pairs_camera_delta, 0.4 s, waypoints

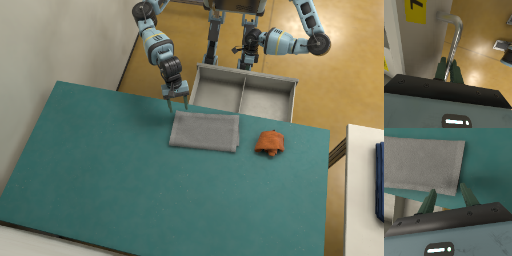R -60 -90 1366, 12 75 65, -98 20 -5, 58. L 294 -296 1657, -4 73 69, 22 -67 71, 12. Base. Camera 2106, -4 -42 -91

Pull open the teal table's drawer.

R: position x=-11 y=+60 z=-9 rotation rx=-2.8 ry=+9.2 rz=+10.2 | L: position x=+14 y=-60 z=+31 rotation rx=+8.3 ry=+1.7 rz=-0.5 grip=-12 | base forward=+1 left=+0 turn_left=+0.0
